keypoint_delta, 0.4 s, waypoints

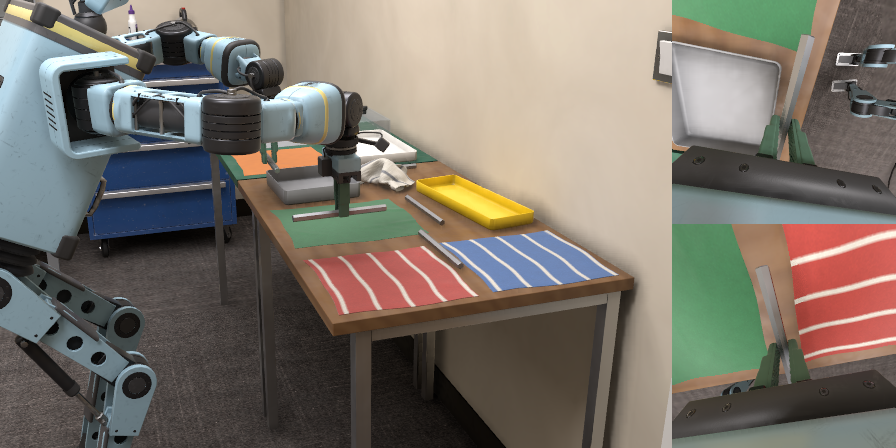R 6 509 1509, 1 100 0, 30 0 -95, 14. L -173 496 1876, 1 100 0, -96 1 -27, 14. Base. Camera 1381, 0 34 94, 100 1 0

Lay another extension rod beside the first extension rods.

R504502499500500496497501505 L503501499504500502495500499 B550456464
